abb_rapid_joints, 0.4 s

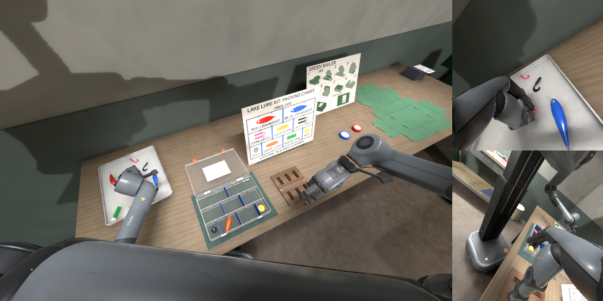R joints 33 83 -66 92 -54 73 59, 376 -300 155, -6 5 -100, -50 86 7, 96, tips 17 -13 122, 29 105 124, 6 107 125, -13 40 66. L joints -21 14 0 101 -20 -53 60, 418 442 21, 7 4 -100, -66 -75 -8, 0, tips 17 -37 123, 24 -54 125, 6 -44 71, -13 -40 63. Torso joints 804. Base. Head 6 54. Camera 122 7 729, 58 6 -81, 10 -99 0
T_ROB_R: MoveAbsJ [33.3,83.5,-65.7,92.3,-53.6,73.4,59.2], vmax, fine, tool0;
T_ROB_R: g_MoveTo 96.0;
T_ROB_R: Set_thumb [17.0,-13.1,121.7];
T_ROB_R: Set_index [28.9,104.6,124.0];
T_ROB_R: Set_middle [5.6,106.9,124.8];
T_ROB_R: Set_ring [-13.1,40.1,66.4];
T_ROB_L: MoveAbsJ [-20.7,14.1,-0.3,100.7,-19.9,-53.0,60.0], vmax, fine, tool0;
T_ROB_L: g_MoveTo 0.0;
T_ROB_L: Set_thumb [17.0,-36.8,123.1];
T_ROB_L: Set_index [24.1,-54.4,124.6];
T_ROB_L: Set_middle [5.6,-43.8,70.7];
T_ROB_L: Set_ring [-13.2,-40.3,62.9];
Set_torso [804.3];
Set_base [0.0,0.0,0.0];
Set_head [6.0,54.2];

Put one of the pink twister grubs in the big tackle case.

T_ROB_R: Set_thumb [17.3,-12.9,121.6];
T_ROB_R: Set_index [29.5,106.1,122.9];
T_ROB_R: Set_middle [5.6,107.1,124.8];
T_ROB_R: Set_ring [-13.1,40.2,66.4];
T_ROB_L: MoveAbsJ [-20.9,14.2,-0.2,102.1,-19.5,-54.1,59.4], vmax, fine, tool0;
T_ROB_L: Set_thumb [17.7,-39.1,122.5];
T_ROB_L: Set_index [24.3,-52.5,123.9];
T_ROB_L: Set_middle [5.6,-43.8,70.6];
T_ROB_L: Set_ring [-13.2,-41.3,61.8];
